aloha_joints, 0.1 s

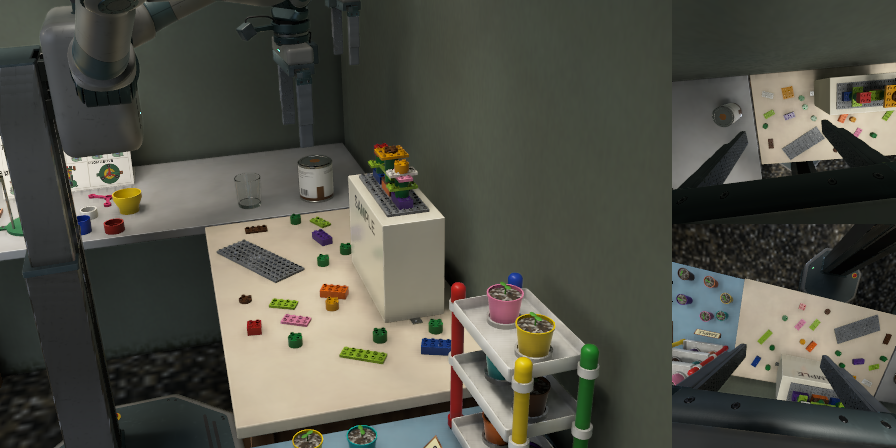R joints -1 122 7 124 121 -75 32, 409 -439 486, 0 4 -100, -1 100 4, 128. L joints 108 20 -92 79 -74 98 -120, 663 78 502, 0 0 -100, 0 -100 0, 128. Torso joints 864. Base. Camera 109 -1808 911, 24 88 -41, 96 -28 -5
[1.891, 0.341, -1.600, 1.371, -1.290, 1.706, -2.097, 1.00, -0.023, 2.124, 0.119, 2.160, 2.116, -1.314, 0.555, 1.00, 0.864, 0.000, 0.000, 0.000]

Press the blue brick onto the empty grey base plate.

[1.891, 0.340, -1.600, 1.370, -1.291, 1.706, -2.097, 1.00, 0.079, 2.047, 0.036, 2.178, 2.101, -1.352, 0.515, 1.00, 0.864, 0.000, 0.000, 0.000]
